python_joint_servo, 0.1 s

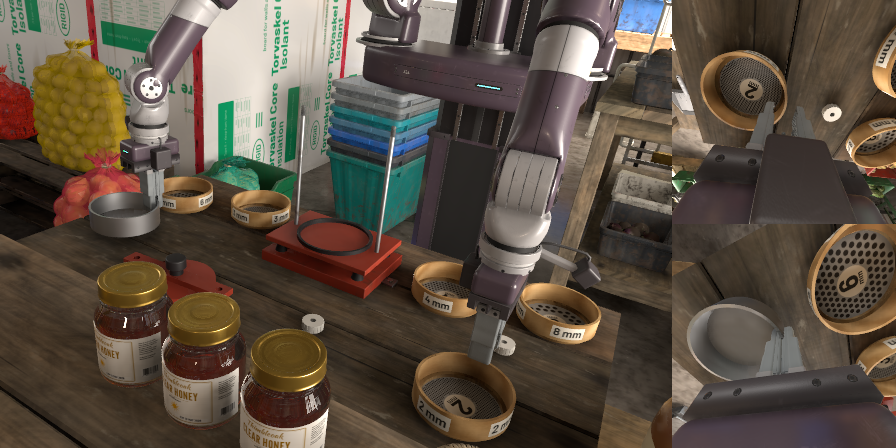R joints 29 77 9 59 0 35 -109, 502 -436 808, 0 -1 -100, -98 18 0, 4. L joints 6 72 15 55 0 38 -95, 564 237 825, -1 0 -100, -100 0 1, 28. Torso joints 795. Base. Camera 1164 325 1241, -80 -43 -42, -51 86 9
right.servo_j([0.509, 1.336, 0.154, 1.026, -0.006, 0.618, -1.895])
right.gripper.move(0.004)
left.servo_j([0.097, 1.257, 0.257, 0.963, -0.001, 0.671, -1.663])
left.gripper.move(0.028)
torso.move(0.795)
base.move(0.000, 0.000, 0.000)

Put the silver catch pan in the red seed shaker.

right.servo_j([0.505, 1.133, 0.251, 1.255, -0.007, 0.497, -1.907])
right.gripper.move(0.000)
left.servo_j([0.099, 1.251, 0.260, 0.969, -0.001, 0.668, -1.664])
base.move(0.000, 0.000, 0.001)
